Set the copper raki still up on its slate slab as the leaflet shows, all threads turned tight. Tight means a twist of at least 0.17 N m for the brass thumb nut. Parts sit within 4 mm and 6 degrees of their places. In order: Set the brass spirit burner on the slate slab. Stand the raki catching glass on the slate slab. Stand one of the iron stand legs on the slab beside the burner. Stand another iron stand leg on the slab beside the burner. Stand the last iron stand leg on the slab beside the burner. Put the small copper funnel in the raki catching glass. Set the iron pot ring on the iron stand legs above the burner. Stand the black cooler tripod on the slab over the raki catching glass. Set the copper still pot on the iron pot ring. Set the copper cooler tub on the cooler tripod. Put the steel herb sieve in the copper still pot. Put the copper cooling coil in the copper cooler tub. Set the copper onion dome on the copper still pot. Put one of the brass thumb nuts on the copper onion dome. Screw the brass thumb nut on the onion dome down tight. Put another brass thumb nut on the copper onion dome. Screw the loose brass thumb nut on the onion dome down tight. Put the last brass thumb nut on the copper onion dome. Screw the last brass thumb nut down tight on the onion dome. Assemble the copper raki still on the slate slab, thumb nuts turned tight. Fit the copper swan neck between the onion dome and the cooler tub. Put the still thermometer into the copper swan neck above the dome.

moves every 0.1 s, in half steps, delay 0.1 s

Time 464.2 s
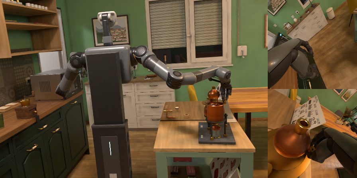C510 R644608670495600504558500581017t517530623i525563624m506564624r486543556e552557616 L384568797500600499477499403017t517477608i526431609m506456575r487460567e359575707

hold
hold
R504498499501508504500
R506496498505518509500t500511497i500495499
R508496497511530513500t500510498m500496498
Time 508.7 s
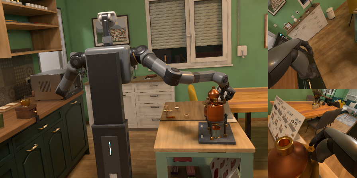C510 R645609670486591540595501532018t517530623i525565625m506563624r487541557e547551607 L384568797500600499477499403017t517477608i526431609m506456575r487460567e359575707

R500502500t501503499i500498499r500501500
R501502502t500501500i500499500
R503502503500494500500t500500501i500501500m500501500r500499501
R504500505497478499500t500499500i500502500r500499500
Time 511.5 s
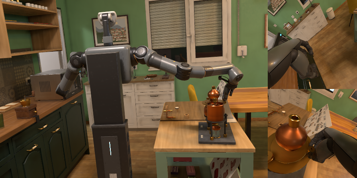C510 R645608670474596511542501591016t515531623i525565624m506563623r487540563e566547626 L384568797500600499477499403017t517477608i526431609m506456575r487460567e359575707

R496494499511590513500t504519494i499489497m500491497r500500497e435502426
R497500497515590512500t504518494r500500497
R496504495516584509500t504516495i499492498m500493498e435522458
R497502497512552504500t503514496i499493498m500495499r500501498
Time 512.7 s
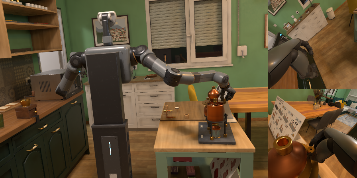C510 R645609670485591539594500535020t516528624i525565624m506562623r487541558e548552608 L384568797500600499477499403017t517477608i526431609m506456575r487460567e359575707

R503498508489438493500t500499499i500503500m500503500
R503496508488420490500t500499499i500502500m500502500
R503496508489412487500
R501496504491412486500
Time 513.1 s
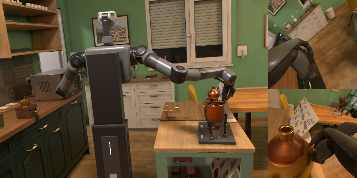C510 R645608671476594524572500569024t516526623i525568624m506565623r487541558e557550616 L384568797500600499477499403017t517477608i526431609m506456575r487460567e359575707

R501496502492412484500
R500494500494412483500
R496500501496412482500
R494506502498418484500
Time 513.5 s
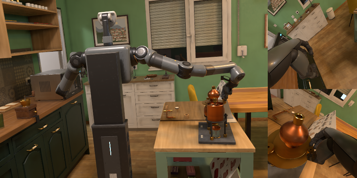C510 R646607671480598502507499600025t516525623i525568624m506566623r487541558e570546632 L384568797500600499477499403017t517477608i526431609m506456575r487460567e359575707

R496506501500448489500t500500501m500502501r500500504
R499500498499480496500r500499505
R499500496r500500505
Rr500500503
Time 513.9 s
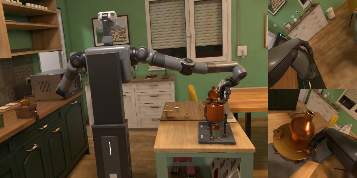C510 R645608671486599497475500597026t516525623i525568624m506567624r487540561e576543644 L384568797500600499477499403017t517477608i526431609m506456575r487460567e359575707

Rt501500500i500501500m500501500r500500503
hold
R500500500500502500500t501504500i500496500m500496500r500500503
R500500500501504502500t501511498i500496499m500495499r500500501
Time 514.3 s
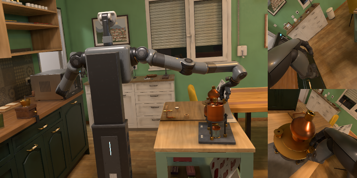C510 R645608671486599496475500597027t517525624i525568624m506568624r487540565e576543645 L384568797500600499477499403017t517477608i526431609m506456575r487460567e359575707

R499500498499514504500t500502500i500499500m500499500r500500501
R499498498499528504500t500504499i500499500m500499500
R501496497499548509500t501514496i499494499m500494498r500500498
R501496496501570515500t503525491i499488497m500489496r500500497
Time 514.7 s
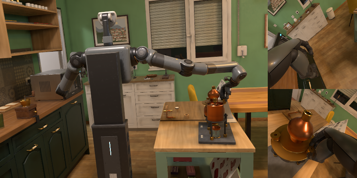C510 R645608670483598498491500600020t516529623i525566624m506565624r487540567e575544641 L384568797500600499477499403017t517477608i526431609m506456575r487460567e359575707

R501496496504584516500t504527490i499487496m500488495e451520412
R500496494505588515500t504525491m500489496r500500497
R497496497508590516500t503521493i499488497m500491497r500500497
R496494501512590515500t503518494i499490497m500492497
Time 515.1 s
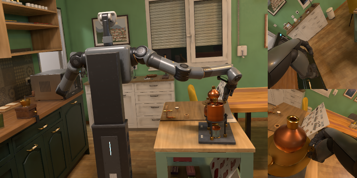C510 R645608670475596514550501587016t516532623i525565624m506563624r487540563e564548623 L384568797500600499477499403017t517477608i526431609m506456575r487460567e359575707

R496498499513590512500t503514496i499493498m500494498r500500497
R496504495514590510500t503510497i500495498m500496498
R496502495513568506500t502507498i500496499m500498499r500501497
R497502499510534503500t501505499i500497499m500499500
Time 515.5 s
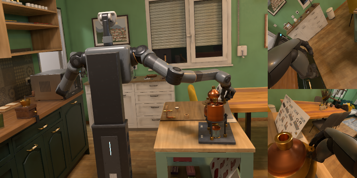C510 R645609670484592537592501539017t517531623i525565625m506564623r487540560e550550609 L384568797500600499477499403017t517477608i526431609m506456575r487460567e359575707

R500502500i500495499m500497500
Rt501507498r500501499
Rt501506499m500498500
R500500500t500503499i500498499m500499499
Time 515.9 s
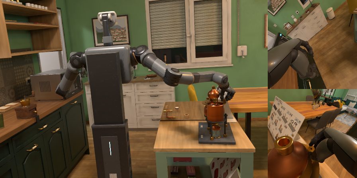C510 R645609670486590541595500531018t517530623i525565625m506564624r487542558e547551608 L384568797500600499477499403017t517477608i526431609m506456575r487460567e359575707

R503500501498496501500t499500500i500501500m500501500r500499500
R505500502497486499500t500499500m500501500
R504500505495470498500t500499500i500502500m500502500
R503498508490448495500t500498500i500503500m500503500
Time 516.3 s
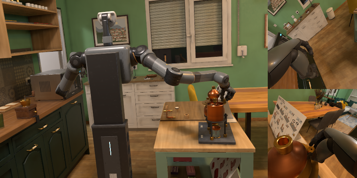C510 R645609670484591538592500538021t516528624i525566625m506565624r487541558e548551608 L384568797500600499477499403017t517477608i526431609m506456575r487460567e359575707

R503496508488428491500
R503494508488416490500t500498500m500501500
R502498506489412487500
R501498504492412484500
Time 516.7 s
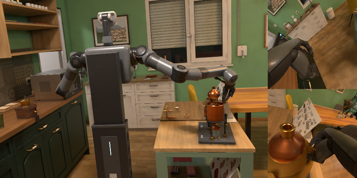C510 R645608671475594522566500575025t516526624i525569625m506567624r487541558e559549617 L384568797500600499477499403017t517477608i526431609m506456575r487460567e359575707

R500494500494412483500
R497496499496412482500
R496504501498412482500r500500503
R496506501499430485500m500501501r500499505
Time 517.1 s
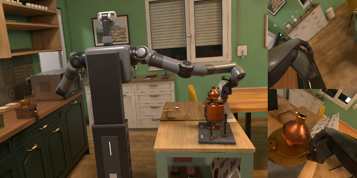C510 R645608671481598501499499600026t516525624i526569625m506567624r487541558e571545634 L384568797500600499477499403017t517477608i526431609m506456575r487460567e359575707

R498502501500466494500r500499506
Rr500500506
Rm500501500
hold
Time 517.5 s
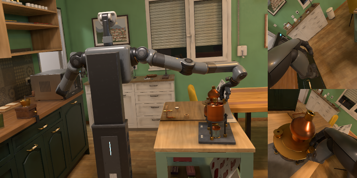C510 R645608671486599497476500597027t516525624i526569625m506568625r487540565e576543644 L384568797500600499477499403017t517477608i526431609m506456575r487460567e359575707

Rr500500501
Rt500503500i500497500m500497500r500500501
R501500502498502501500t501505499i500498499m500498499
R500498500498508501500t502518495i499491498m500492497r500500498
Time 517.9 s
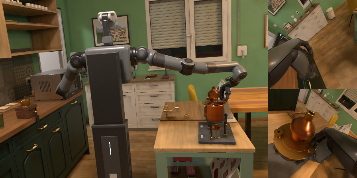C510 R645608671486599497476500597024t516527624i525568625m506567624r487540566e576543644 L384568797500600499477499403017t517477608i526431609m506456575r487460567e359575707

R499498498499520504500t501500500i500497500m500497500r500500501
R501498497500536506500t501514496i500494499m500495499r500500499
R501496497500558511500t504527490i499487496m500489496r500500497
R501494496501578515500t505534485i499484494m500486493r500500497
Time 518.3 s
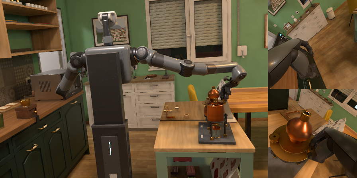C510 R646608670481598499496500600018t516530623i525565624m506564624r487540566e574544639 L384568797500600499477499403017t517477608i526431609m506456575r487460567e359575707

R501496496506588517500t505529488i499486495m500489495r500500497e445516409
R498496494508590516500t505525490r500500497
R497494497510590516500t505521492i499488496m500492497
R496494501511590513500t505517495i499490497m500493498r500500497
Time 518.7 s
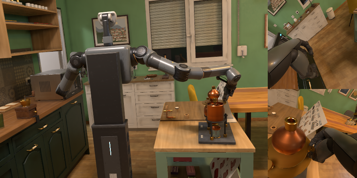C510 R645609670475595517557501582015t515532622i525565624m506563623r487540562e563548621 L384568797500600499477499403017t517477608i526431609m506456575r487460567e359575707

R495498498515590512500t504514496i499492498m500495499r500500497
R496502495516582509500t504512497i499493498m500496499e439512456
R497502497510552505500t503509498i499494499m500498500r500501498
Rt502507499i500495499
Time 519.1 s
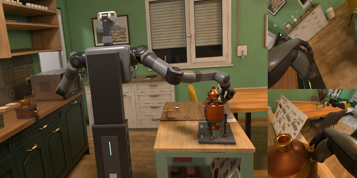C510 R645609670485591539594501535017t517531623i525566625m506563623r487540558e549550608 L384567797500600499477499403017t517477608i526431609m506456575r487460567e359575707

R500502500t502505499m500499500r500501499
Rt501504499i500496499m500499500r500501499
Rt501502499i500498499m500501500r500501500
R503500501500498500500t500501500i500499500m500501500r500500501
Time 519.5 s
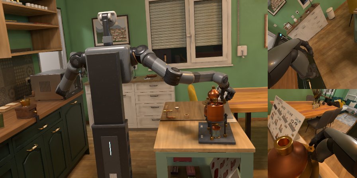C510 R645609670486591540595501532018t517530624i525566625m506563624r487542557e547551608 L384568797500600499477499403017t517477608i526431609m506456575r487460567e359575707

R503500503500494500500t499500500i500501500r500499501
R503500503497478499500t500499500m500501500r500499500
R502498506492460496500t500499500i500503500m500502500
R503496508489438493500t500498500i500503500m500503500
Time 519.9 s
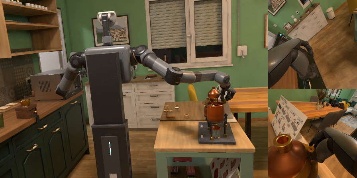C510 R645609670484591538592501538021t516528624i525567625m506564624r487541558e549550609 L384568797500600499477499403017t517477608i526431609m506456575r487460567e359575707

R503494508488420490500t500497500m500503500
R503496508489412487500t500498500m500501500
R501498504490412484500r500500501
R501496502492412484500t500499500r500499503
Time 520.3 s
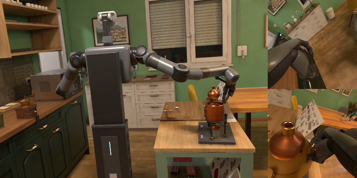C510 R646608671474595516553500585027t517525624i526570625m506567624r487541558e561549619 L384568797500600499477499403017t517477608i526431609m506456575r487460567e359575707

R498494501494412483500m500501501r500499505
R496500501498412482500i500499500r500499506
R496508501500418483500r500500505
R498506501498448490500r500500504
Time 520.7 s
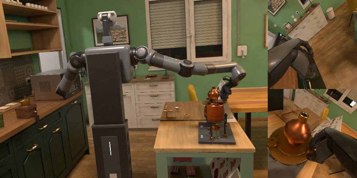C510 R645608671482598499491499600027t516525624i526569625m506568625r487540563e573545637 L384568797500600499477499403017t517477608i526431609m506456575r487460567e359575707

hold
R497500497
R497500497500500500500r500500501
R499500498t500504500i500496500m500497500
